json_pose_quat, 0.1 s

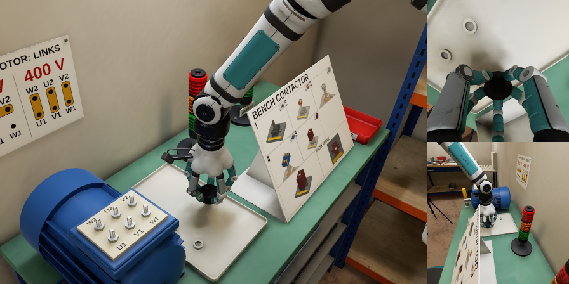R 602 151 65, 0 0 -100, -8 -100 0, 41, tips 0 -27 146, 26 -8 146, 17 23 146, -17 24 146, -27 -8 145. Camera 191 695 737, 48 -64 -61, -78 -62 4
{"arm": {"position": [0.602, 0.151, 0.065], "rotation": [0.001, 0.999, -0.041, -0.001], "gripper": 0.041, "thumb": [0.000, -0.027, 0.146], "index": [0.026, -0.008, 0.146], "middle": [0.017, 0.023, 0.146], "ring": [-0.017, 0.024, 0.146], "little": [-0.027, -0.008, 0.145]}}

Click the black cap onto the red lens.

{"arm": {"position": [0.630, 0.149, 0.108], "rotation": [0.002, 0.999, -0.041, -0.003], "gripper": 0.026, "thumb": [0.000, 0.008, 0.121], "index": [-0.019, 0.006, 0.107], "middle": [-0.010, -0.015, 0.109], "ring": [0.012, -0.015, 0.107], "little": [0.016, 0.005, 0.109]}}
